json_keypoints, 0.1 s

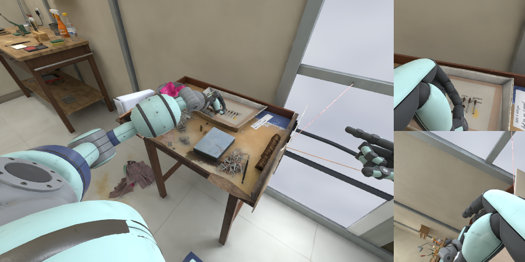R 482 -59 266, -26 95 17, 96 27 -5, 72, tips 15 -12 123, 15 105 124, 6 44 75, -10 40 66. L 684 329 79, 43 -47 -77, -84 -52 -16, 0, tips 17 -38 106, 19 -52 108, 6 -44 69, -10 -41 61. Camera 115 50 520, 59 45 -67, 60 -80 -1
{"right": {"points": [512.4, -173.6, 245.7, 437.5, -71.6, 268.1, 526.0, -47.1, 263.7], "thumb": [15.1, -12.3, 123.0], "index": [15.5, 105.5, 123.8], "middle": [5.9, 43.8, 74.6], "ring": [-10.0, 40.4, 65.9]}, "left": {"points": [632.2, 384.8, 171.9, 675.4, 323.7, 77.5, 692.2, 334.0, 80.6], "thumb": [17.4, -38.2, 105.7], "index": [19.1, -51.7, 107.6], "middle": [6.3, -43.6, 68.6], "ring": [-9.8, -41.5, 60.8]}}

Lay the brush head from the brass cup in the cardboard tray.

{"right": {"points": [512.7, -173.8, 245.6, 437.9, -71.9, 267.9, 526.0, -47.4, 263.6], "thumb": [14.9, -12.0, 123.1], "index": [15.7, 105.6, 124.2], "middle": [5.8, 43.0, 75.2], "ring": [-10.2, 40.0, 66.6]}, "left": {"points": [668.2, 356.5, 183.5, 692.1, 310.9, 74.6, 710.5, 318.1, 77.4], "thumb": [17.5, -40.0, 104.8], "index": [18.9, -49.6, 106.4], "middle": [6.3, -43.5, 68.5], "ring": [-9.8, -41.5, 61.4]}}
